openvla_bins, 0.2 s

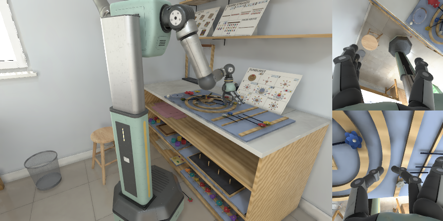R 444 -55 1244, 7 96 27, 62 17 -77, 17, tips 0 -18 145, 23 102 130, 0 16 147, -23 103 129. L -218 -598 1437, 1 92 38, 84 19 -50, 126, tips 0 76 145, 23 -74 147, 0 -74 147, -23 -74 147. Base. Camera 1308, -2 -92 -38

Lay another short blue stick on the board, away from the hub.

126 120 148 129 193 154 35 128 128 128 128 128 128 128 128 128 128 128 128 128 128 128 128 128 128 255 128 128 128 128 128 128 128 128 128 128 128 128 128 128 128
